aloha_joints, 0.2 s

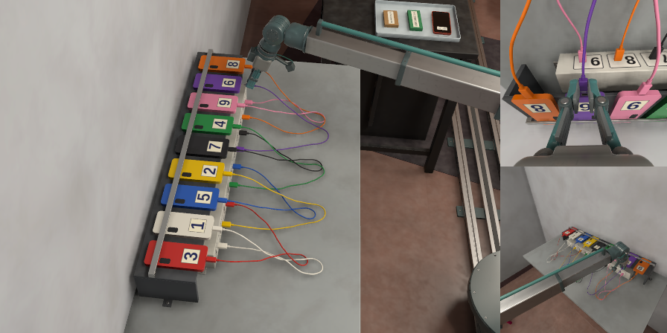R joints 17 92 266 266 6 -73 -17, 1074 -294 126, 34 -1 -94, 1 100 0, 12. Torso joints 613. Base. Camera 903 1226 1434, 8 -66 -75, -99 -11 0
[0.299, 1.609, 0.266, 0.266, 0.099, -1.275, -0.302, 0.12, 0.613, 0.000, 0.000, 0.000]

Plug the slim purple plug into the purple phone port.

[0.298, 1.607, 0.268, 0.268, 0.099, -1.274, -0.300, 0.00, 0.613, 0.000, 0.000, 0.000]
